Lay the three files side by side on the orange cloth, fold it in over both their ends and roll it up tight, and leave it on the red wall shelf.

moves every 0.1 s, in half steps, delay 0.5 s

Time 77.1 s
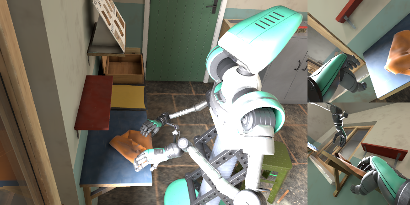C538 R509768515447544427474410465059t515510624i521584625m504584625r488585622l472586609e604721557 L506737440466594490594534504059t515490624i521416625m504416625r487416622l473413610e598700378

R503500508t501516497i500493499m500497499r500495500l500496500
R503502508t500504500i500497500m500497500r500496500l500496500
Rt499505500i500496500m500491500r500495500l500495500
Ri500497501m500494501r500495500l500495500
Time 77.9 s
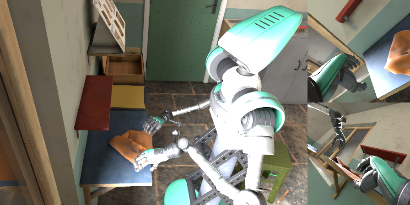C538 R513762516447544427474410464031t516526623i521570625m504574625r488573622l472575609e611719559 L506737440467594490594534504059t515490624i521416625m504416625r487416622l473413610e598700378

Rt500504500i500495500m500495500r500494500l500495500
Rt500505500i500495500m500495500r500494500l500494500
Rt500506500i500495500m500495500r500494500l500494500
Ri500495500m500495500r500494500l501494500
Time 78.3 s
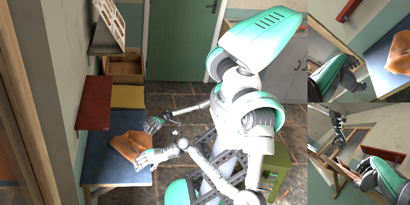C538 R513762516447544427474410464026t515525624i521567625m504567625r488567622l472569609e611719559 L506737440467594490594534504059t515490624i521416625m504416625r487416622l473413610e598700378

Rt500506500i500495500m500495500r500494500l501494500
Rt500506500i500495500m500495500r500494500l500494500
Rt500507500i500494500m500495500r500494500l500494500
Rt499507500i500494500m500494500r500495499l500494500
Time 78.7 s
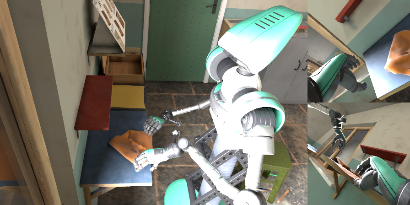C538 R513762516447544427474410464016t515529624i521561625m504560625r488559622l472563609e611719559 L506737440467594490594534504059t515490624i521416625m504416625r487416622l473413610e598700378

Rt499508499i500494499m500494500
Rt499510498i500495498
hold
Rt500517494i499491497m501495497
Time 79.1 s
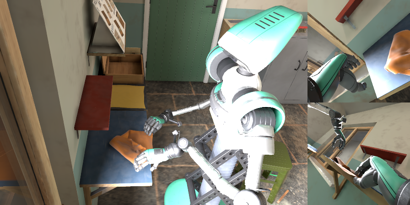C538 R513762516447544427474410464005t516534625i521555626m504554626r488552622l472555609e611719559 L506737440466594490594534504059t515490624i521416625m504416625r487416622l473413610e598700378

Rt501527489i498485494m501492495r500499500
Rt502534483i498481491m501490494
hold
R493490497
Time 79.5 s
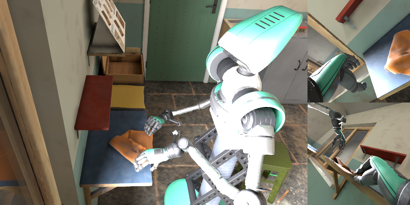C538 R514761516447544427474410464000t517537626i521551626m504550627r487548622l472549610e611719559 L506737440466594490594534504059t515490624i521416625m504416625r487416622l473413610e598700378

R488472493
R486464492
R484474496
Rt501525490i499484494m501496498
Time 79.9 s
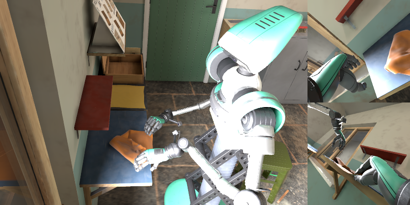C538 R514762516447544427474410464000t516540625i519551626m504550626r487548622l472549609e611719559 L506737440466594490594534504059t515490624i521416625m504416625r487416622l473413610e598700378

Rt500516494i500489496m501498499
hold
hold
hold
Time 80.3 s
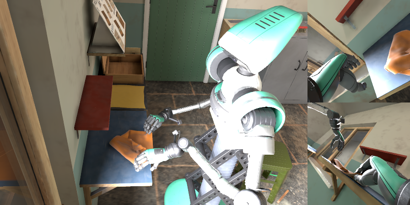C538 R512757516447544427474410464000t516541625i520552626m503546625r487547622l472549609e613719560 L506737440466594490594534504059t515490624i521416625m504416625r487416622l473413610e598700378

R489478476510494496500
R476460453522488490500
R466456442527488488500t500518493i498489495m500497498e473490547
R463466439527488488500t500521492i498487495m501496498
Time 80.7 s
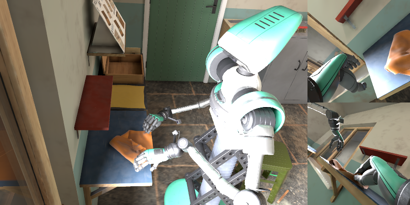C538 R511756515447544427474410464000t516540625i521552626m504547625r487547622l472549609e612719560 L506737440467594490594534504059t515490624i521416625m504416625r487416622l473413610e598700378

R459474437527486488500t501524490i498485494m501495497
R456478436527486488500t502526488i499483493m501494497
R453484437527486488500t502529486i498482492m500493496
R453486437527488488500t504532484i500480491
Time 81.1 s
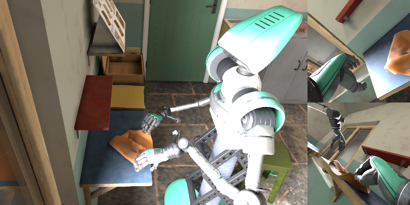C538 R509753511452551429473414457000t517540625i522551626m504547625r487547622l472549609e611718562 L506737440467594490594534504059t515490624i521416625m504416625r487416622l473413610e598700378

R452490438529488488500m501493496
R452492438529490488500
R448498439526500485500
R444502437525510482500
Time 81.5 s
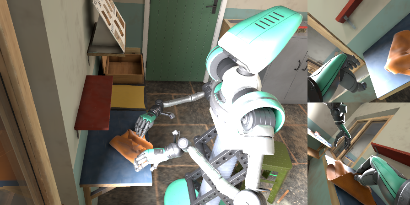C538 R501748498464568436471427438000t515541625i519551626m505547625r487547622l472549609e599716571 L506737440466594489594534504059t515490624i521416625m504416625r487416622l473413610e598700378

R444504437524516480500
R442506436523518482500
R442512436523520482500
R441516438525520482500i498480491
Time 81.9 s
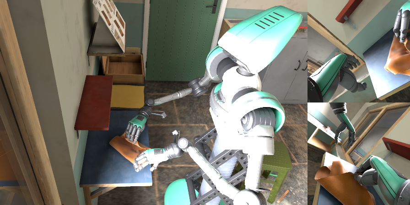C538 R491746486476582448471443423000t516541625i521551626m505547625r487547622l472549609e578712572 L506737440466594489594534504059t515490624i521416625m504416625r487416622l473413610e598700378

R443522439526518480500
R447526441523516482500
R460520455513512490500
R472512469503506499500
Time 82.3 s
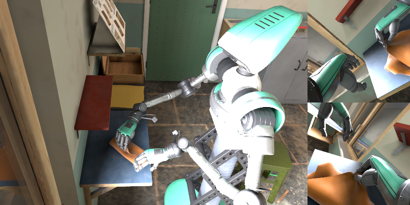C538 R479748473485593465457462418000t516542625i521552626m506547625r487547622l472549609e561709562 L506737440466594489594534504059t515490624i521416625m504416625r487416622l473413610e598700378

R479510478497502503500
R481508479496500505500t502527487i498482492m499494496
R488508486t501520491i498488495m499497498r500502500l500502500
R494504493t500509497i500495498m499502500r500504500l500504500
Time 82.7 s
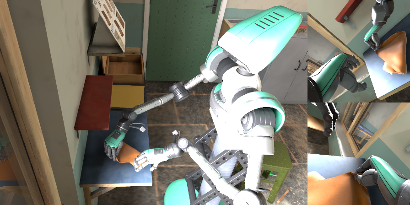C538 R468753462495598483443483419000t516542625i522552626m506547625r487547622l472549609e548702542 L506737440467594489594534504059t515490624i521416625m504416625r487416622l473413610e598700378

R497502497t500495500i501505500m500511501r500511500l499513501
R498502499t499499500i500500499m500506501r500505500l500505500
R500504500t499493500i500508500m500510500r500508500l499508500
R500504500t499496500i500502499m500502500r500501500l501500499
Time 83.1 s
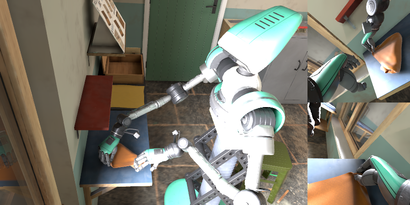C538 R463755456495598483442483421000t516542625i521552626m505547625r487547622l472549609e544698533 L506737440466594489594534504059t515490624i521416625m504416625r487416622l473413610e598700378

R500504500t500492500i500507500m500507500r500507500l501506499
R498500499t500498500i500501500m500501500r500502500l501502500
R499484497t500494500i500506500m500506500r500507500l500507500
R500466496t500498500i500502500m500502500r500502500l500502500
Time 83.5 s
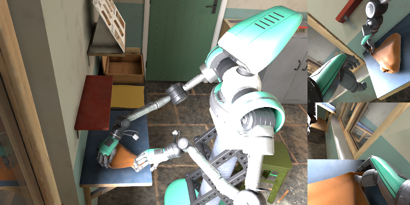C538 R462756455494598483442483421000t515540624i521555626m504554625r487555622l472558610e544697531 L506737440467594490594534504059t515490624i521416625m504416625r487416622l473413610e598700378

R499458497t500493500i500507500m500507500r500507500l500507500
R500458500t500498500i500501500m500502500r500502500l500502500
R509466519501498498500t500494500i500506500m500506500r500506500l500507500
R520478541502496494500t500499500i500501500m500501500r500501500l500501500
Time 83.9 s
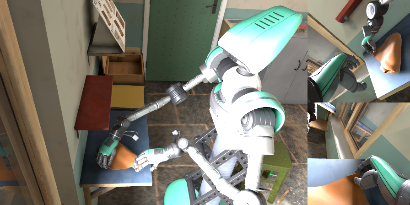C538 R462757455494598483442483421010t515534624i521559625m504559625r487559622l473561609e544697531 L506737440467594490594534504059t515490624i521416625m504416625r487416622l473413610e598700378

R521488557503494493500t500493500i500507500m500507500r500507500l500506500
R516490559502494494500t500498500i500501500m500501500r500501500l500501500 L500500504500498500500t500502500i500498500m500498500r500497500l500498500
R512494559504494495500t500493500i500506500m500506500r500506500l500506500 L493506517506488496500t500503500i500497500m500497500
R510498559505496493500t501499500i500501500m500501500r500501500l500502500 L486512533513478490500i500498500m500498500
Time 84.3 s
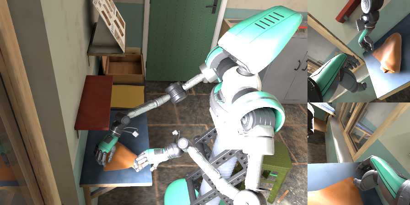C538 R461749454494598483442483421022t515529625i521565626m504565625r487566622l473568609e543696533 L506737440467594490594534504059t515490624i521416625m504416625r487416622l473413610e598700378

R507500561503496493500t501493500i500507500m500507500r500507500l500507500 L482514542516474487500t501504500i500497500m500496500r500497500l500498499
R504502562502494494500t500499500i500501500m500501500r500501500l500501500 L483514545514474487500t501502500m500498500r500498500
R502502562502494494500t500494500i500506500m500506500r500506500l500506500 L483516545514474487500t500505500i500495500m500495500r500495500l500496499
R502504562504496495500t500499500i500501500m500501500r500501500l500501500 L483514545515472489500t500502500i500498500m500498500r500498500l500498500
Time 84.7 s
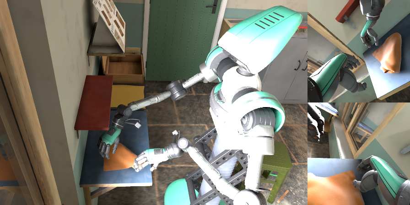C538 R465746464498599485444486419031t514524625i521570626m504570625r487571622l473572609e545699543 L506737440467594489594534504060t515491624i521416625m504416625r487415622l473412609e598700378

R501504559504496495500t500493500i500507500m500507500r500507500l500506500 L484514543515472489500t500505500i500495500m500495500r500495500l500496499
R499504554504496495500t500489500i500511500m500510500r500510500l500510500 L485514541515474489500t500502500i500498500m500498500r500498500l500499500
R499502534502496496500t500484500i500516500m500515500r500515500l500514498 L483514541515474489500t500506500i500495500m500494500r500495500l500495498
R500502515t500484500i500515500m500516500r500515500l500513497 L484512537514476488500e472510556
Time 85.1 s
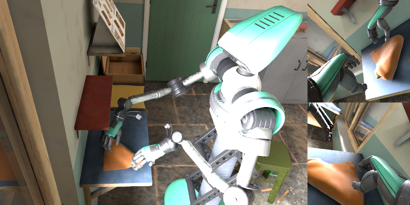C538 R467746477502599487446490416040t515519625i521574626m504575625r487575622l472577609e546700551 L503740448476597494594525523067t515494624i521412625m504412625r487411622l473410609e593710391

R499500502501500498500m500511500l500508497 L492508525509484493500
L495504511503494497500
R501498498
Rr500501500 L500500500500500500500
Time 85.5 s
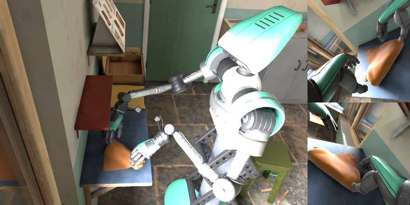C538 R467746490506599490449494414053t515513625i521581626m504581625r487581622l472584610e547699557 L500743457485599501589513544076t515498624i521407625m504408625r487407622l472407608e587716406

hold
hold
R497522492500492500500 L494522508500494500500
R494544484500486500500 L490544513500488500500
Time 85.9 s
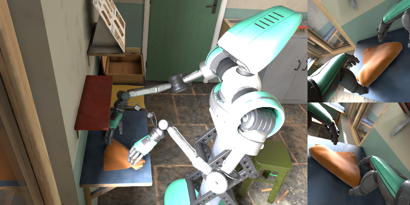C538 R467747492507599490449495414083t515497625i521596626m504596626r487596622l472597606e547699558 L498745463490599506583505555084t515503624i521404625m503403625r487404622l472403606e583717414

R495548485 L493548512500490500500
R498540495 L496538505
R500534500 L500534500
R502530501 L503530499
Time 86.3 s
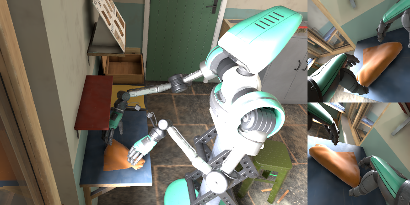C538 R467747492507599490449495414084t515497625i521596626m504597625r487597622l472597606e547699558 L498746463490599506583505555084t515503624i521404625m503403625r487404622l472403606e583717414

R502520501 L502520501
hold
L500500500
R500502500t500502500i500499500m500498500r500498500l500498501 Lt500497500i500503500m500503500r500502500l500502501
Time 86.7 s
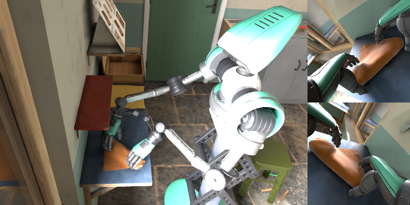C538 R467757489508599490455495411084t515497625i521596626m504597625r487597622l472597606e546699553 L497755465490599505580505560084t515503624i521404625m504403625r487404622l472403606e583718418

Rt500508500i500493500m500492500r500492500l500493503 Lt500491500i500508500m500509500r500508500l500507503
Rt500512500i500490500m500488500r500489500l500489503 Lt500487500i500512500m500512500r500512500l500511503
Rt500512500i500490500m500488500r500489500l501489502 Lt500487500i500512500m500512500r500512500l500511502
Rt500512500i500490500m500488500r500489500l500489501 Lt500488500i500512500m500512500r500512500l500511500
Rt500512500i500490500m500488500r500488500l500488500 Lt500489500i500512500m500512500r500512500l500511500
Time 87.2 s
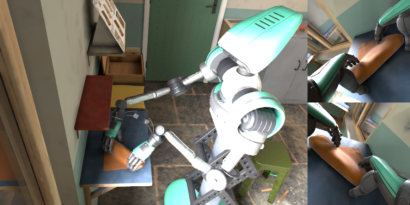C538 R467760489508599491454495411084t515497625i521596626m504597625r487597622l472597606e546699551 L497758465489599506580505560084t515503624i521404625m504403625r487404622l472403606e584719419

Rt500512500i500489500m500488500r500488500l500489500 Lt500490500i500512500m500512500r500512500l500512500
Rt500511500i500488500m500487500r500488500l500489500 Lt500490500i500513500m500512500r500512500l500513500
Rt500511500i500486500m500487500r500487500l500489500 Lt500490500i500513500m500512500r500513500l500512500
Rt500511500i500487500m500492500r500489500l500490500 Lt500493500i500501499m500510500r500506500l500505500
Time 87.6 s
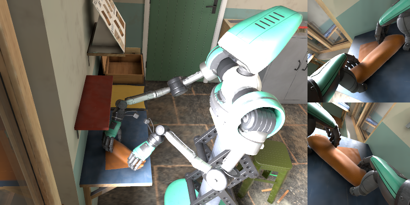C538 R467760490508599491454495411067t515504624i521586626m504586626r487586622l472586609e546699551 L497758465489599506580505560062t515492624i521416625m504415625r487415622l473414609e584719419

Rt500512500i500492499m500494499r500494500l500494500 Lt500494499i499507498m501502499r500505500l500504500
Rt500504499m500497499r500494499l500494500 Lt501488498i499510498m501502499r500504500l500504500
Rt501510498i499490497m500495498r500493499l500494500 Lt501484497i499513498m501504498
Rt501515497i499488497m500494499r500493500l500494500
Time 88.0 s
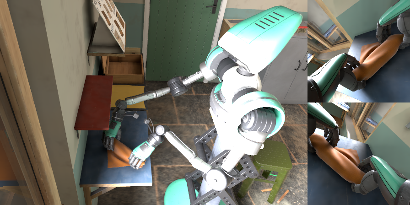C538 R467760489508599491454495411043t515514624i521574626m504571626r487572622l472573609e546699551 L497758465489599506580505560042t515484625i521426626m504429625r487429622l472428609e584719419

Rt501517497m500494499 Lt500487498i500512498
Li500512497m500504499r500502500l500501500
R501504503i500491498r501497499 L499496502
R501492503t501514498i500491498m500496499l500498500 L499486502t499489498m500505499l500502500
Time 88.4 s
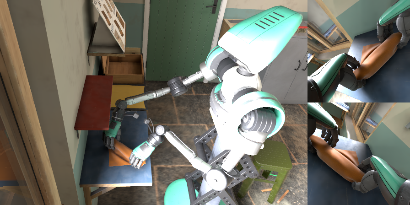C538 R467759489508599490454495411031t515518625i521566626m504563625r487562622l472563610e546699551 L497758465490599506580505560035t515481625i521429626m504434626r487438622l472436609e584719419

R502480501i500490498r500497499 L499472502i500513497
R502470501t501514497m500496499r500497500l500497500 L500464500r500501500
R503464499t501515497i500490497m500496499r500496500l501497500 L500464500e489494495
R501464498i499490497m500496499r500496500 L500466500t499488498l500501500
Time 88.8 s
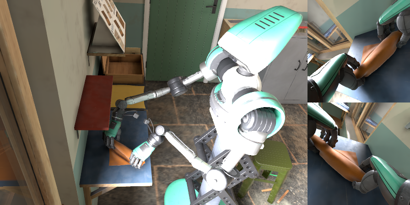C538 R467759489507599490454495411023t515522624i521561625m504559625r487556622l472557610e546699551 L497759465489599505580505560026t517475624i521431626m504436625r487441622l472439609e584719419

R501468498m500496499l500498500e495490513 L500468500
R501480498l500498500 L500480500
R500490500t501514497i500491498m500497500r500498499 L499490502m500505498r500501500
Rt500512498i500492499r500498499
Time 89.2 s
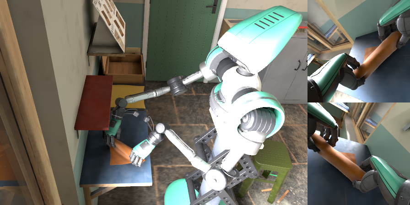C538 R467756490508599491454495411019t515523625i521559626m504556625r487554622l472555610e546699553 L497754465489599505580505560025t517475624i521432626m504437626r487442622l472440609e584719419

Rt500511498i500493499m500498500r500497499l500499500
Rt500510498l500498500
Ri500493498r501497500
Rt500510499
